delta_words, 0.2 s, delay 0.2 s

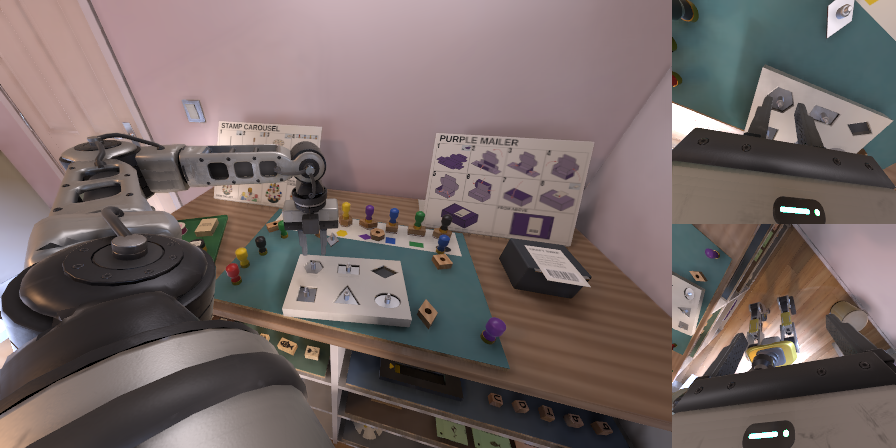R 303 43 -42, 0 100 0, 64 0 -76, 110. L -51 349 397, 0 100 0, 100 0 6, 32. Base. Head 50 35. Camera 437, 0 57 82, 100 0 0

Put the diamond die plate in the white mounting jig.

R right 0 L right 21 up 14 away 62 ccw 43 close 1 B500500500
